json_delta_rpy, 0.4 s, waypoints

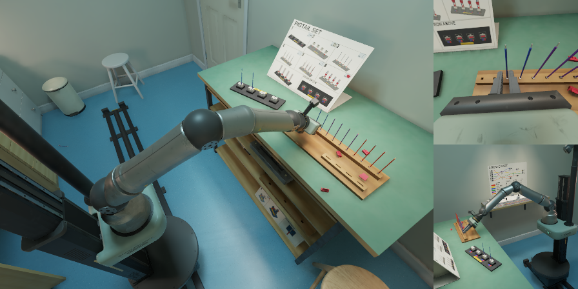R 851 -73 55, 83 8 -55, 9 -100 0, 12. Base. Camera 224 -435 697, 26 58 -77, 87 -49 -8

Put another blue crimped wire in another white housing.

{"arm": {"position": {"x": -0.1, "y": 0.0, "z": 0.0}, "grip": 0.00}}
